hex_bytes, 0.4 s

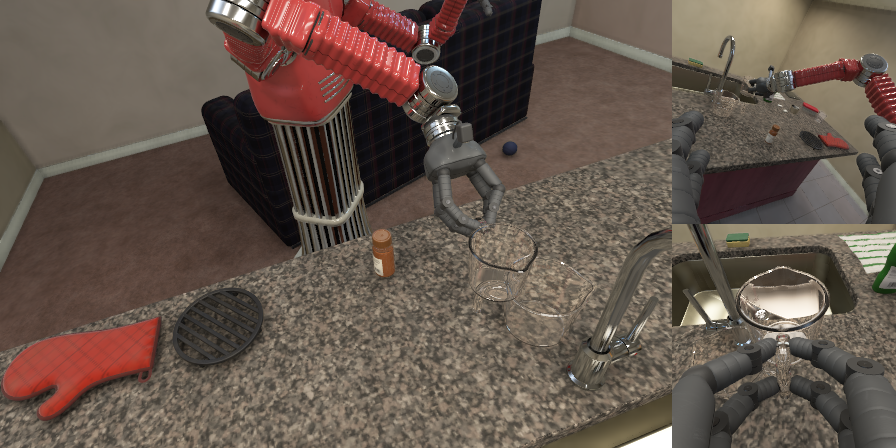R 156 454 496, 18 58 -80, -97 0 -22, 6, tips 18 -12 145, 18 11 145, -18 11 145, -18 -11 145. L 268 272 1117, -31 7 -95, -86 -44 25, 126, tips 18 74 147, 18 -74 147, -18 -74 147, -18 74 147. Camera 1574, -10 64 76, 99 15 0

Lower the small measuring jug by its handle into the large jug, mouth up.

75250588A98E81B6F3FFF800800800800800800800800800800800800800800800800800800000800800800800800800800800800800800800
